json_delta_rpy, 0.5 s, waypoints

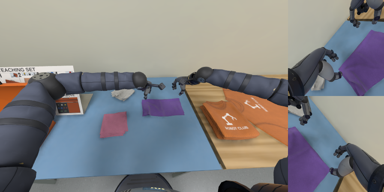R 598 -255 90, 4 0 -100, 94 33 4, 45, tips 15 17 124, 24 77 125, 6 77 125, -10 40 66, -21 39 60. L 569 -46 91, 4 0 -100, -95 32 -4, 44, tips 14 -17 124, 24 -77 126, 7 -77 125, -10 -40 66, -21 -39 59. Base. Head -3 46. Camera 131 -4 533, 70 -4 -72, -5 -100 0

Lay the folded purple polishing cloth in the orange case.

{"right": {"position": {"x": 3.1, "y": 24.5, "z": -10.0}, "rotation": {"roll": 0.5, "pitch": 1.5, "yaw": 32.2}, "grip": 0.47, "thumb": {"thumb_x": 0.1, "thumb_y": -0.5, "thumb_z": 0.0}, "index": {"index_x": 0.0, "index_y": 0.2, "index_z": 0.0}, "middle": {"middle_x": 0.0, "middle_y": 1.0, "middle_z": 0.0}, "ring": {"ring_x": 0.0, "ring_y": 0.0, "ring_z": -0.1}, "little": {"little_x": 0.8, "little_y": 0.5, "little_z": -0.4}}, "left": {"position": {"x": -54.3, "y": -26.4, "z": -12.6}, "rotation": {"roll": -0.1, "pitch": 1.7, "yaw": -33.4}, "grip": 0.47, "thumb": {"thumb_x": 0.6, "thumb_y": 0.5, "thumb_z": 0.0}, "index": {"index_x": 0.0, "index_y": -1.0, "index_z": 0.0}, "middle": {"middle_x": 0.0, "middle_y": -0.6, "middle_z": 0.0}, "ring": {"ring_x": 0.0, "ring_y": 0.1, "ring_z": 0.0}, "little": {"little_x": 0.4, "little_y": -0.3, "little_z": -0.7}}, "base": {"forward": -0.1, "left": 0.0, "turn_left": 0.0}}
